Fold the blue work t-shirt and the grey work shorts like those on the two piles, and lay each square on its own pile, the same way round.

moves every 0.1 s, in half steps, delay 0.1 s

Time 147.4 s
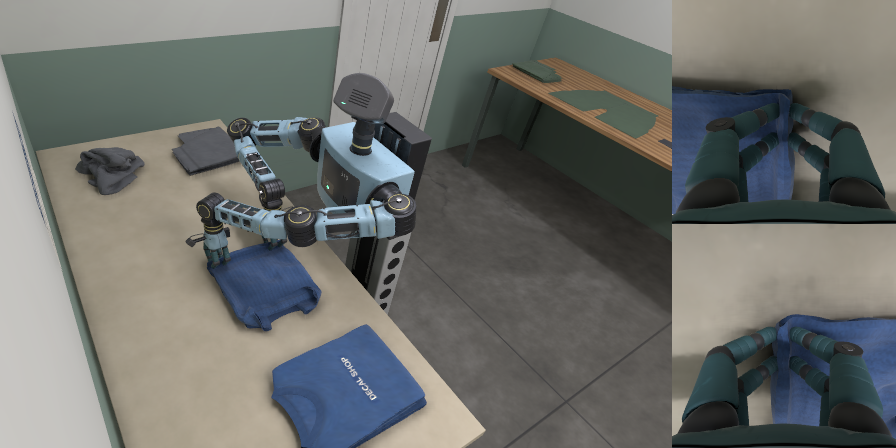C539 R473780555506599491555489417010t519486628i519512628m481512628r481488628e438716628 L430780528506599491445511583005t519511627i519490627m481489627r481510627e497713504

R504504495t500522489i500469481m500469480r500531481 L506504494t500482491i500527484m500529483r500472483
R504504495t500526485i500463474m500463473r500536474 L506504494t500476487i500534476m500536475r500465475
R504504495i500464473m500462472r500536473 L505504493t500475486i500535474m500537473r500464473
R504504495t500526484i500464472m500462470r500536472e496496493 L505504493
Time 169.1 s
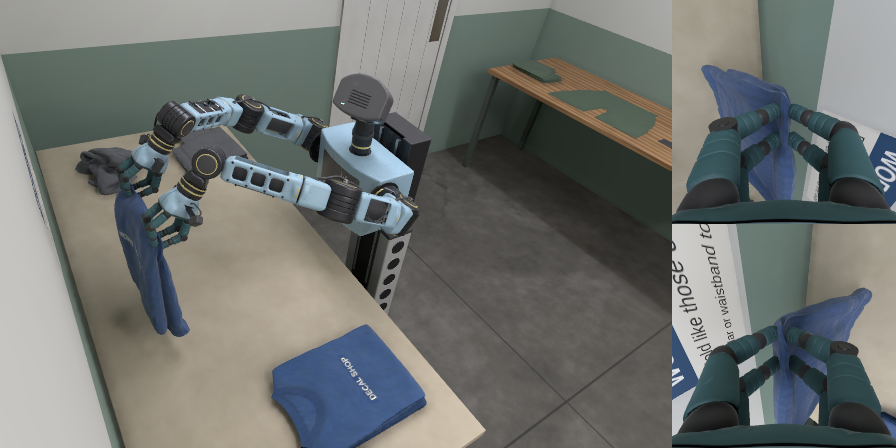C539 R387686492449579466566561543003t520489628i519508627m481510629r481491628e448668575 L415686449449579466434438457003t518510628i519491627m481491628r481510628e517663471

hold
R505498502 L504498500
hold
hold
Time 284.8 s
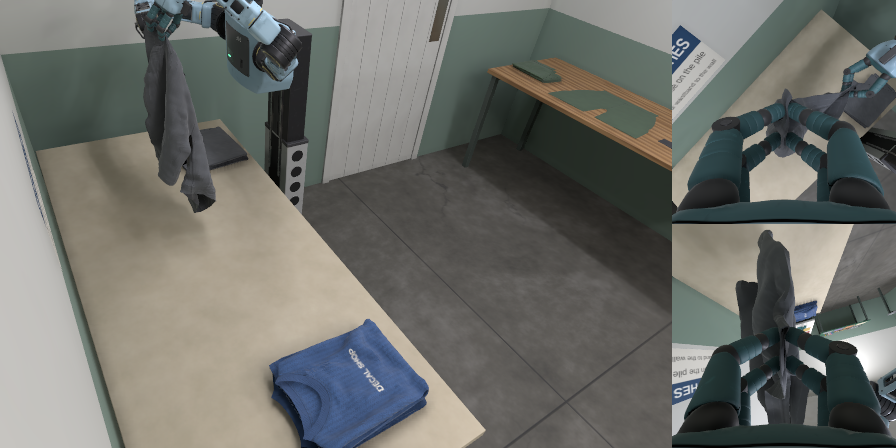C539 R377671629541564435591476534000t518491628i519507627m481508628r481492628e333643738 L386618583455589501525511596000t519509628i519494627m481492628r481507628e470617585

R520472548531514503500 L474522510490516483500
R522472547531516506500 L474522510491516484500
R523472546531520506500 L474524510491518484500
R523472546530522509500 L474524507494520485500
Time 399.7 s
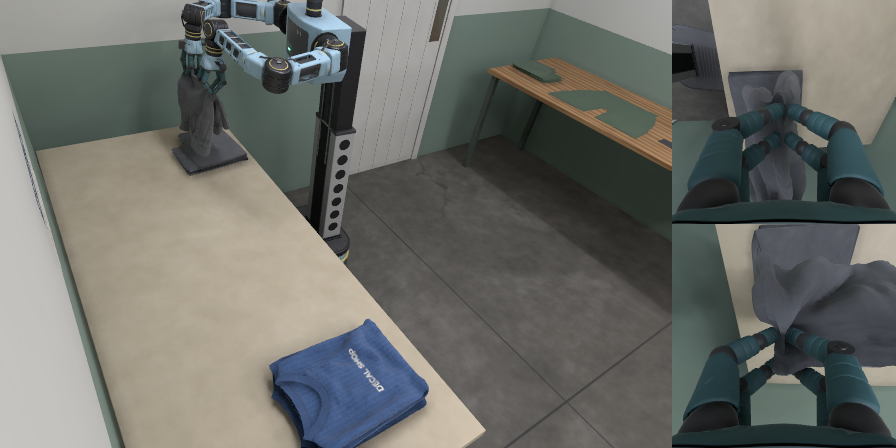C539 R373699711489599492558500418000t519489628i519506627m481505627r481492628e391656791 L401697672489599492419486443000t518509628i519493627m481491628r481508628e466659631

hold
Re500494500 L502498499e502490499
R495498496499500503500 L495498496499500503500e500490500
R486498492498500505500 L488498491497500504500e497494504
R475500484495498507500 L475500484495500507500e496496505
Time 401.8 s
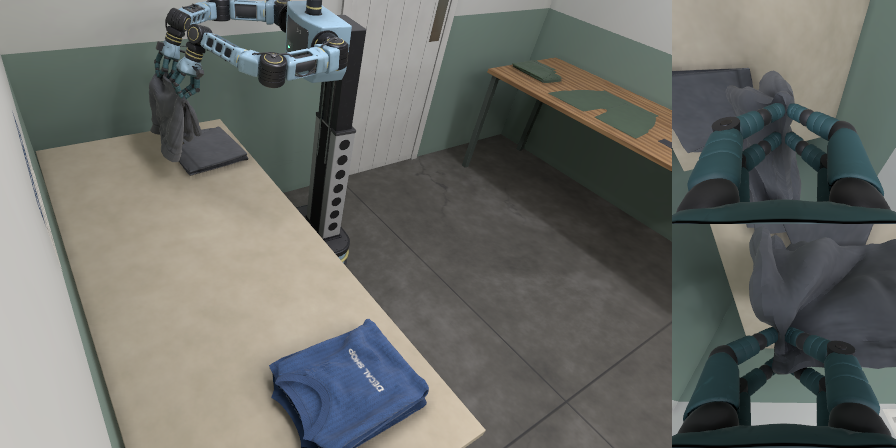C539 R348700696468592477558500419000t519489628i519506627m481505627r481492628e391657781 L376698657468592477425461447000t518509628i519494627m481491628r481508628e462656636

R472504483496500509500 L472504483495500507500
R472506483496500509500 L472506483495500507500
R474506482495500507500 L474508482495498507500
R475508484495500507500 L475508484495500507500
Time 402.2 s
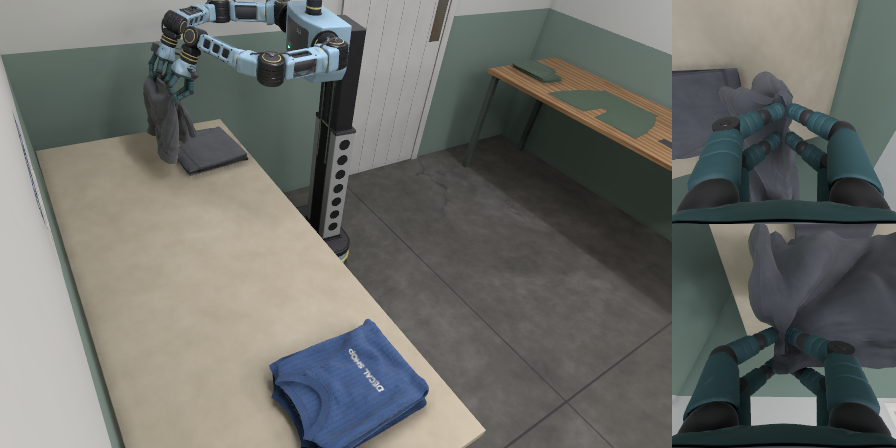C539 R343701694464590475558500419000t519489628i519506627m481505627r481492628e391657778 L371699654465590475427457448000t518509628i519494627m481491628r481508628e460656637

R478508485495500507500 L479510487495500507500
R482510487495500507500 L482510487495500507500
R485512490 L485512490497500506500
R489512492496498505500 L489512492497500506500
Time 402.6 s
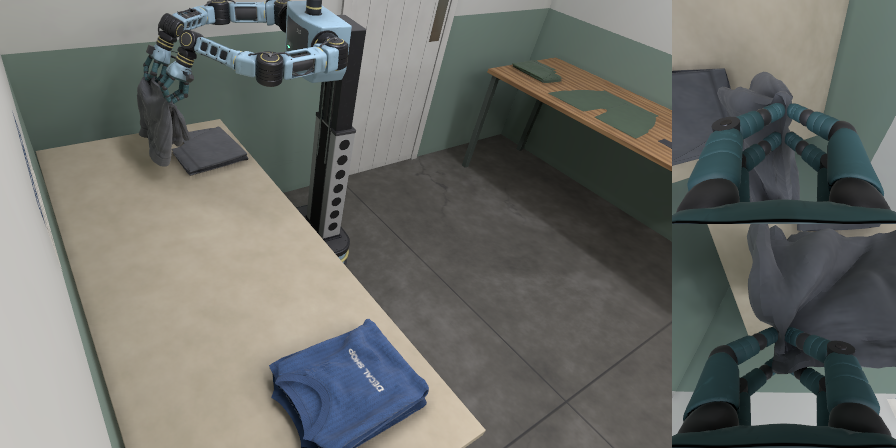C539 R338703691461588473558500419000t519489628i519506627m481505627r481492628e392659776 L367701652462588472428453449000t518509628i519494627m481491628r481508628e459657639

R493512495496498505500 L493512495
R499514498496500505500 L498514497496500505500
R503516501497500504500e500502500 L503516501497500504500
R506520503497500504500 L505520502497500504500
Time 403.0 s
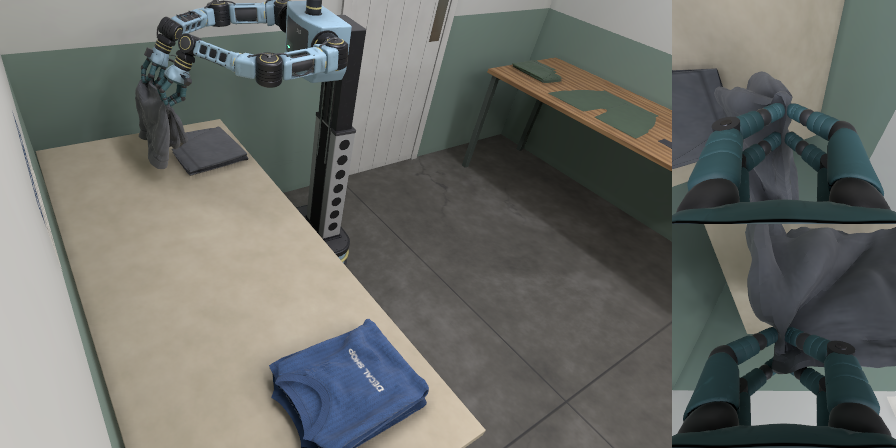C539 R337706690460587471558500419000t519489628i519506627m481505627r481492628e392660776 L365704651460587471429450450000t518509628i519494627m481491628r481508628e459659639

R506522503 L508524502
R509526504497500504500 L509528504497500504500
R509530504 L510530506
R510532506 L510532506
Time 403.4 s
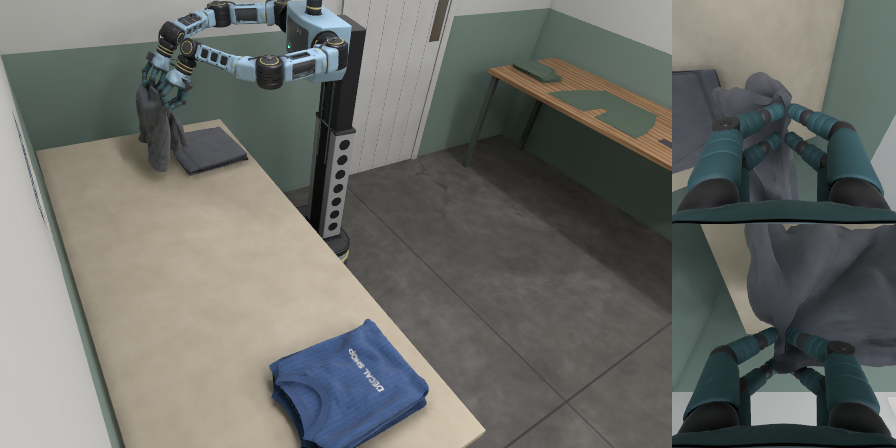C539 R337710690458586470558500419000t519489628i519506627m481505627r481492628e392661777 L365708651458586470430449450000t518509628i519494627m481491628r481508628e460661638

R511532508499500503500 L512532505499500503500
R512532509 L513534507
R514532508 L513532507499500503500
R516530507 L516532507
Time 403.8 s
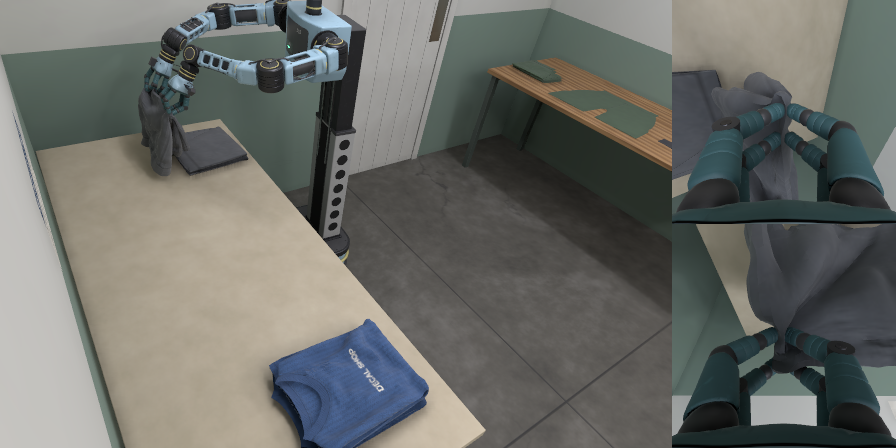C539 R339716691457585470558500419000t519489628i519506627m481505627r481492628e392664779 L367714652457585470431447451000t518509628i519494627m481491628r481508628e461663638

R517530509498500501500 L517532509
R517532511 L517530511499500503500
R519532514 L521532513
R524532514 L525532516
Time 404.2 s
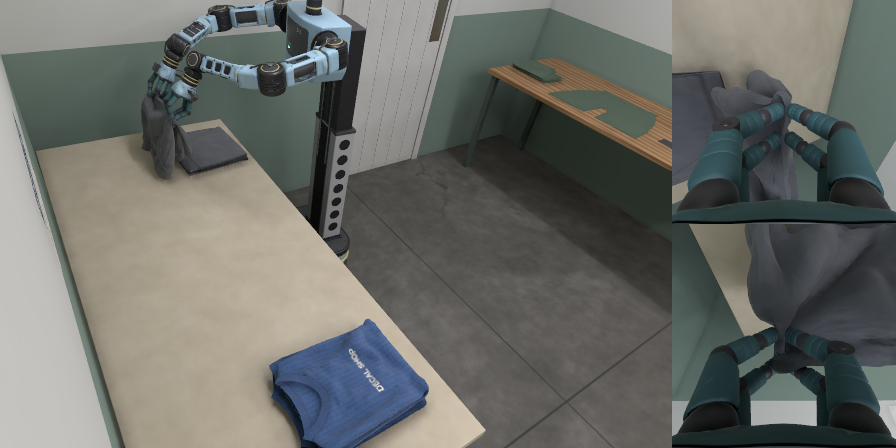C539 R340721693457585469558500419000t519489628i519506627m481505627r481492628e392666781 L369719653457585469431447451000t518509628i519494627m481491628r481508628e462666637

R528532517499500503500 L528532517498500501500
R529530518 L529532518
R530530520 L529532518
R530532522 L530532520
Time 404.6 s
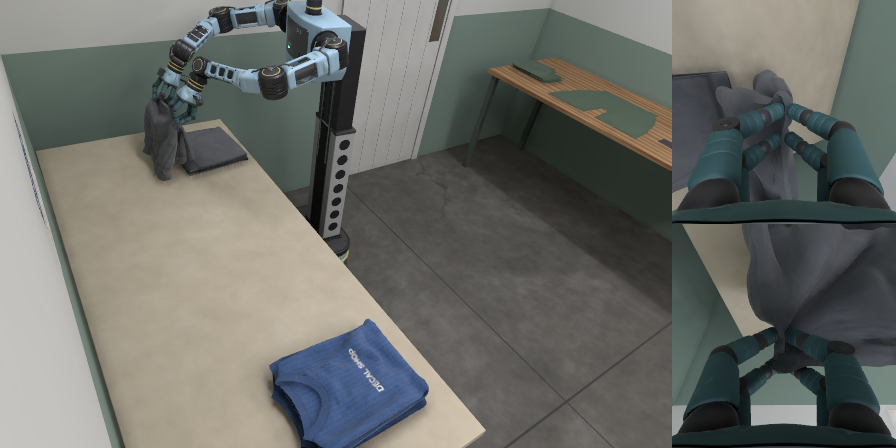C539 R344726695456584469558500418000t519489628i519506627m481505627r481492628e393669785 L373725656456584469431446451000t518509628i519494627m481491628r481508628e464669636

R530532522 L530532520
R532532521500498500500 L530534522
R530532522 L532534521
R530532520 L531532519499500503500
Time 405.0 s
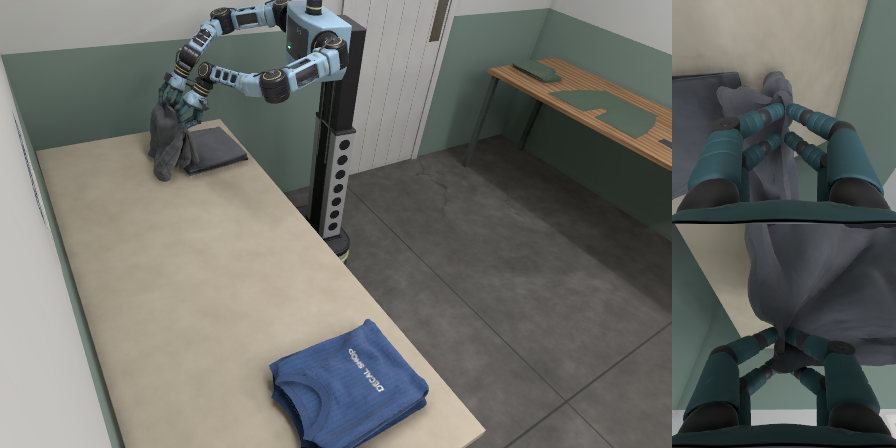C539 R348731698456584469558500419000t519489628i519506627m481505627r481492628e393671788 L376730659456584469431446451000t518509628i519494627m481491628r481508628e465671635

R530532522 L532534521
R532532521498500501500 L530534522
R531530519 L530532520
R524524514e503504510 L522524515
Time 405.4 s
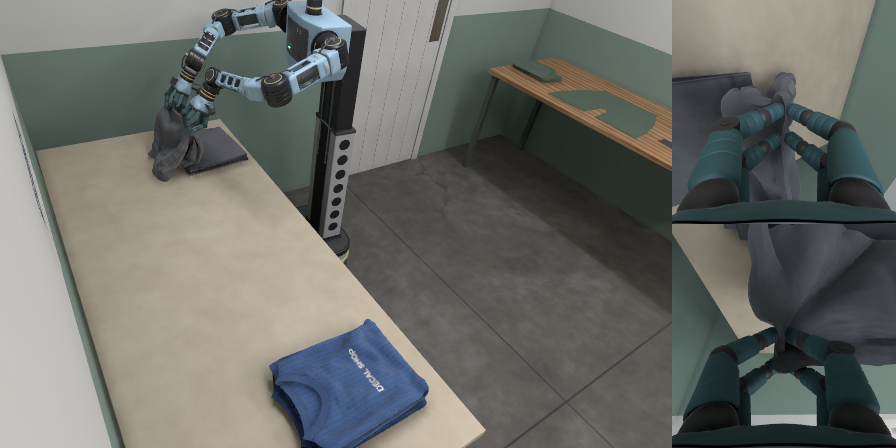C539 R353737702456584468558500419000t519489628i519506627m481505627r481492628e395674793 L382736662455584468432445451000t518509628i519494627m481491628r481508628e467675635

R514512508 L514512508
hold
hold
hold
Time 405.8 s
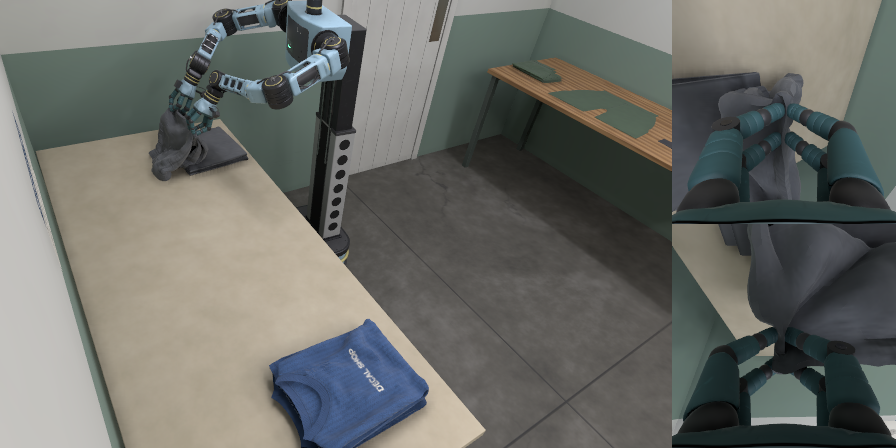C539 R355740703455584468558500419000t519489628i519506627m481505627r481492628e395674793 L383738664455584468432445451000t518509628i519494627m481491628r481508628e467675635

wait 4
R513508507 L513510507
R522520515 L524522514
R530530522 L532530521
R534532525499500503500 L534532525498500501500
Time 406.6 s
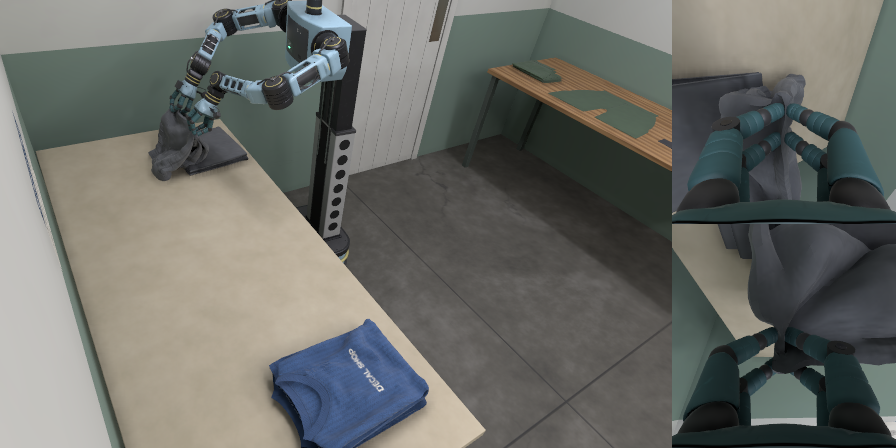C539 R356741704456584468558500419000t519489628i519506627m481505627r481492628e395674794 L385740665455584468432445451000t518509628i519494627m481491628r481508628e467676635

R536532524 L534534525
R536532524 L534534525
R536530524 L536532524
R536530524 L535530522
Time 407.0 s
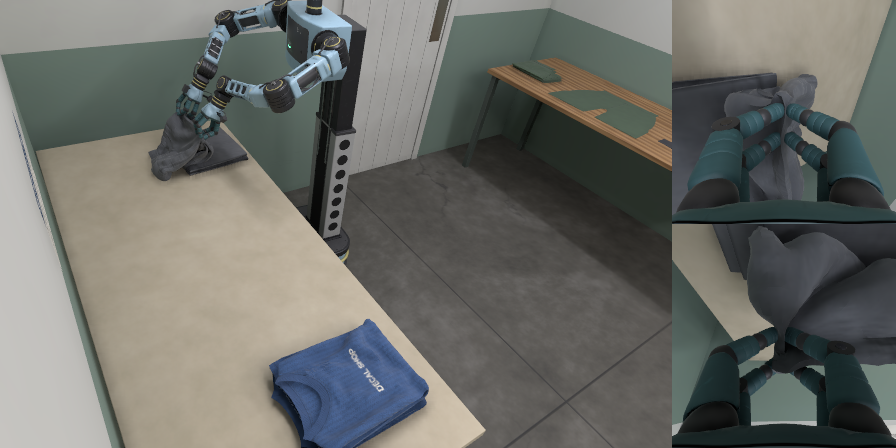C539 R362747708455583468558500419000t519489628i519506627m481505627r481492628e397677798 L390746669455583468432445452000t518509628i519494627m481491628r481508628e469680636

R535528522 L536528524499500503500
R533526523 L533526523
R533524523 L533524523e501512506
R533522523 L533524523
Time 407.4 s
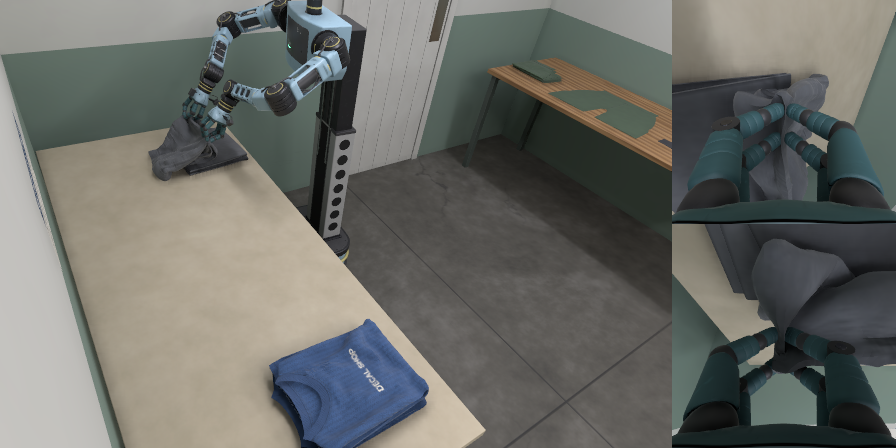C539 R367752712455583468558500419000t519489628i519506627m481505627r481492628e398679801 L395750672454583468433444452000t518509628i519494627m481491628r481508628e470683636

R533522523498500501500 L533522523
R533520523 L533522523
R533520523 L533522523
R533520523 L533522523
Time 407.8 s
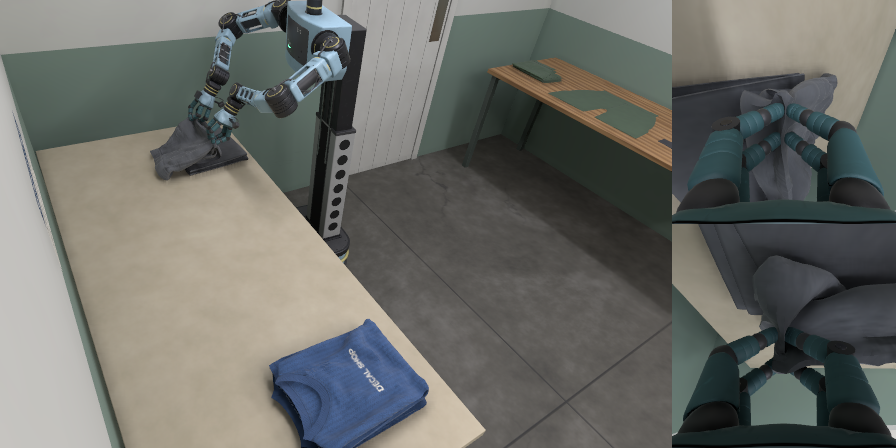C539 R373756716454583467558500419000t519489628i519506627m481505627r481492628e400681805 L401755676454583467433444452000t518509628i519494627m481491628r481508628e471685637

R533520523 L533520523
R534520520 L533520523e495504507
R532518521 L533518523e489496509
R533518523 L532518521498500501500e487494510
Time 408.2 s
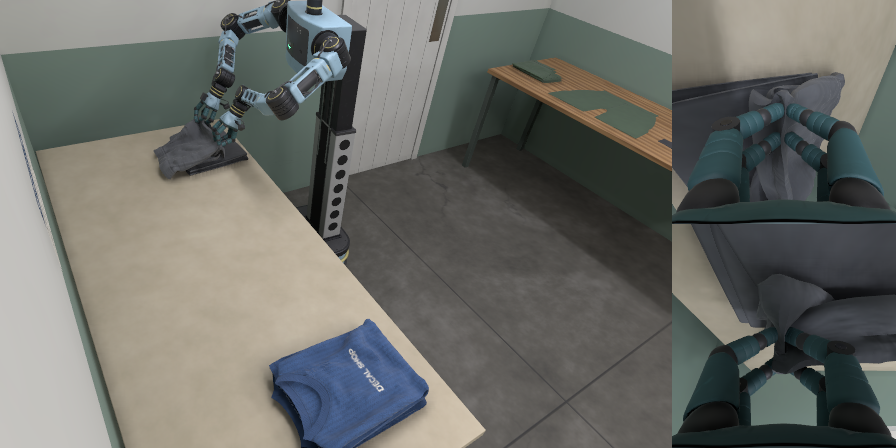C539 R378759719454583467558500419000t519489628i519506627m481505627r481492628e402683807 L406758680454583467433444452000t518509628i519494627m481491628r481508628e470687638

R531514524 L532516521e487492510
R533514523499500503500 L532516521e483492511
R535514522 L533514523e488496511
R532514521 L534514520e494504510
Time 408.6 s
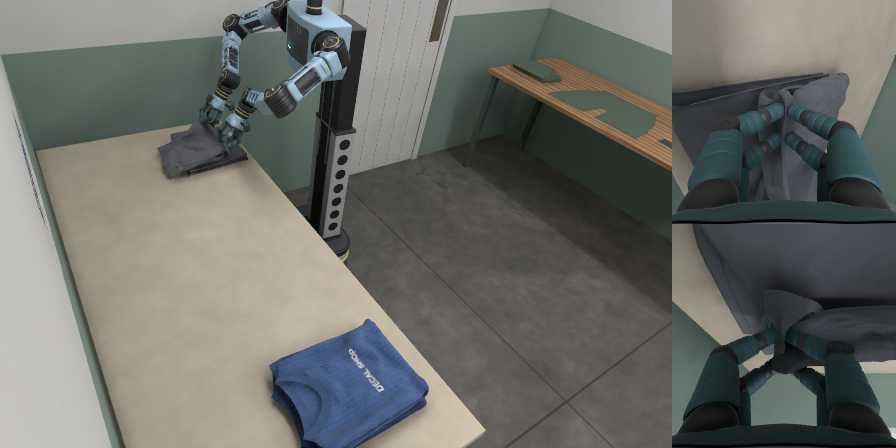C539 R382762723454582467558500419000t518489628i519506627m481505627r481492628e404684810 L410761684454582467433443453000t518509628i519494627m481491628r481508628e468685640

R529510518 L529512518e498508508
R522508515 L523508512e499508507
L515506510e500506504
L509502504e499502503
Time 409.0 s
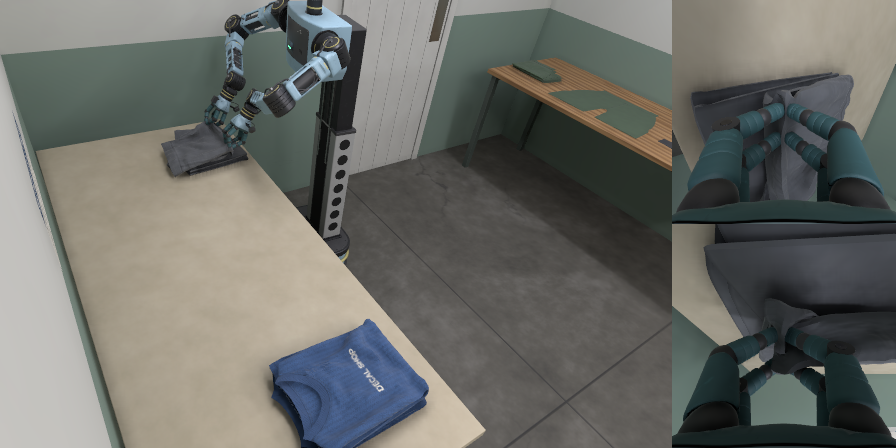C539 R386764726453582467558500419000t518489628i519506627m481505627r481492628e405684812 L415763686454582467433443453000t518509628i519494627m481491628r481508628e468687641

Rt500525485 L505500502501500502500
R504498500
hold
hold
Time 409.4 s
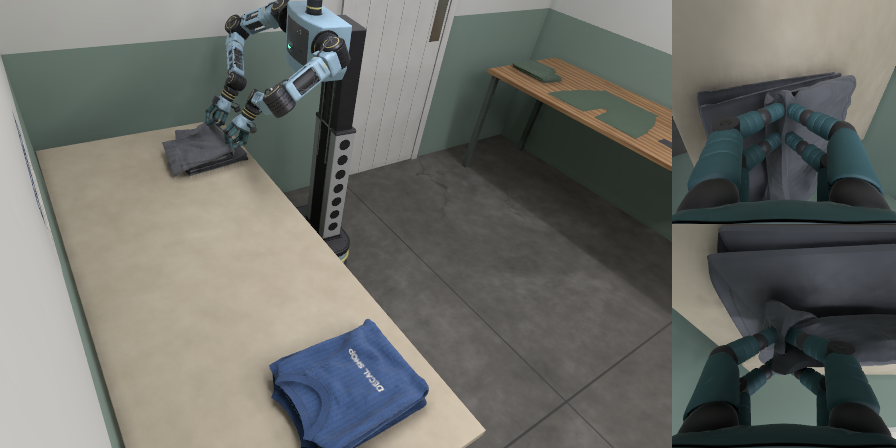C539 R387764726453582467558500419000t519489628i519506627m481505627r481492628e405685812 L415764687453582467433443452000t518509628i519494627m481491628r481508628e468687641

hold
R503498501
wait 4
R505500502 L506502503
R507504505 L511504508
R512508509 L517508511
R516510512 L521512513e492502511
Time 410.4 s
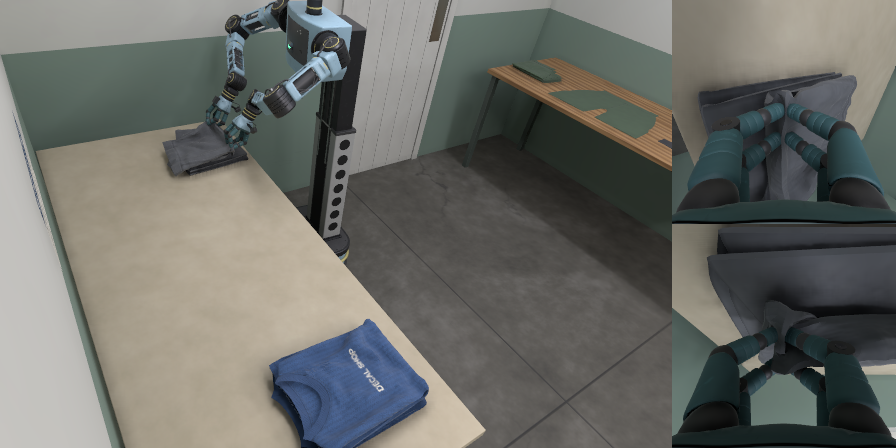C539 R387765726453582467558500419000t519489628i519506627m481505627r481492628e406685812 L416764687453582467433443452000t518509628i519494627m481491628r481508628e468687641

R518510513 L525514516e487498514
R519510514 L525514516e485496515
R518510515 L525512516e492500514
R517510514 L524512514
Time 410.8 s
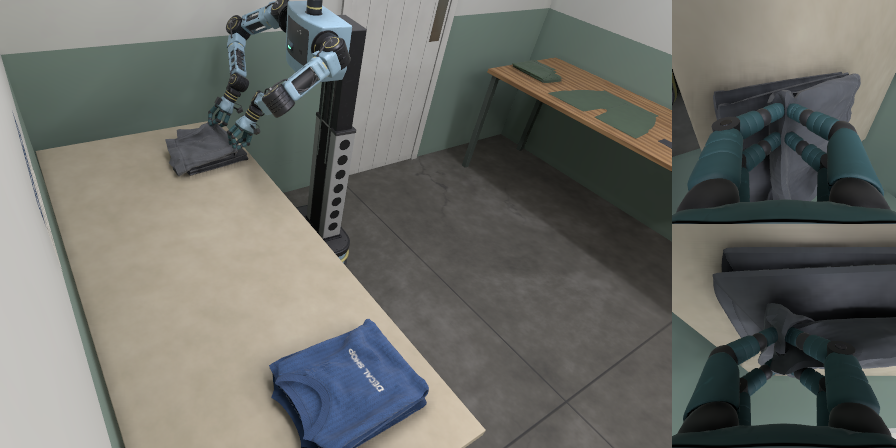C539 R390766728453582467558500419000t519489628i519506627m481505627r481492628e407685814 L419766690453582467433443452000t518509628i519494627m481491628r481508628e467687643

R517508514500498500500 L524510514500498500500
R517508511500496500500 L522510515500496500500
R516508512 L521510513
R516508512500496500500 L521510513500496500500
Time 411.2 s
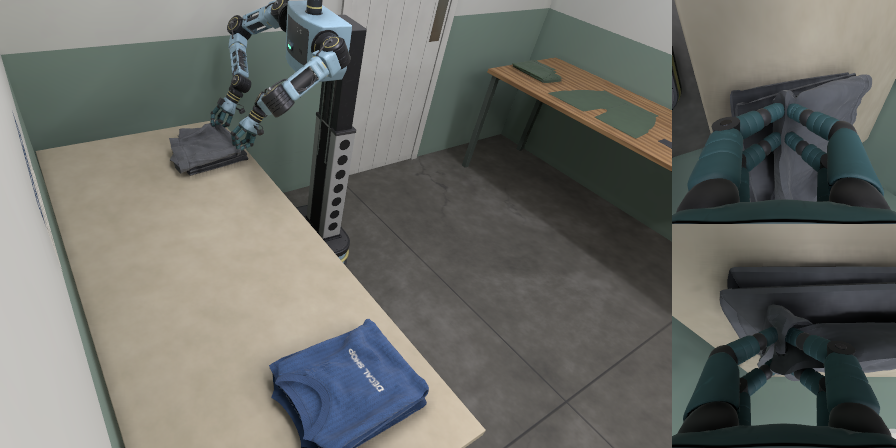C539 R392768730454582466559500419000t519489628i519506627m481505627r481492628e408686815 L422768692453582467434443452000t518509628i519494627m481491628r481508628e467689645

R516506512500496500500 L521508513500496500500
R516506512500496500500 L519506514500496500500
R515504510500496500500 L518506513500496500500
R515504510500496500500 L517506514500496500500
